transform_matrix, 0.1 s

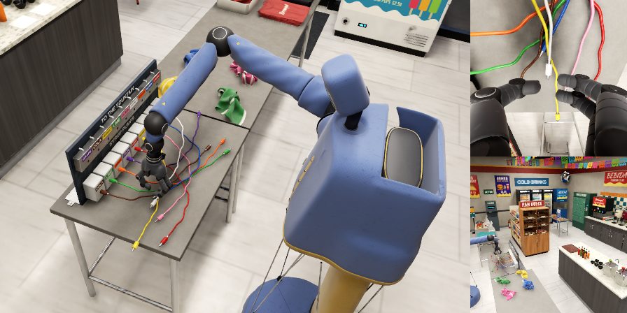R 747 2 100, 2 11 -99, -99 14 -1, 25, tips 0 -25 158, 15 23 160, -15 23 160. Base. Camera 150 1082 1547, 16 -69 -71, -95 -31 8
matrix: -0.139 -0.990 0.021 0.747 -0.984 0.141 0.107 0.002 -0.109 -0.006 -0.994 0.100; gripper: 0.025; thumb: 0.000 -0.025 0.158; index: 0.015 0.023 0.160; middle: -0.015 0.023 0.160
base: 0.000 0.000 0.000

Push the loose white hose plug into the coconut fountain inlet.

matrix: -0.129 -0.991 0.021 0.747 -0.985 0.130 0.115 0.006 -0.116 -0.006 -0.993 0.100
base: 0.000 0.000 0.001
